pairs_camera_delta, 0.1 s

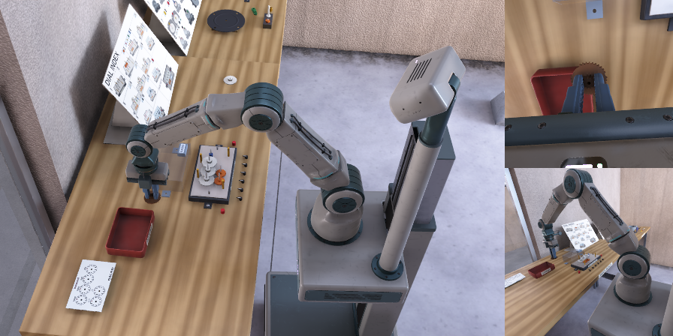R -292 76 1774, -1 66 75, 99 8 -6, 14. Base. Camera 1489, 2 -66 -75

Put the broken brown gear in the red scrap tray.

position x=-33 y=+40 z=-18 rotation rx=-0.1 ry=-0.2 rz=+0.1 grip=-14 | base forward=+0 left=+0 turn_left=+0.0
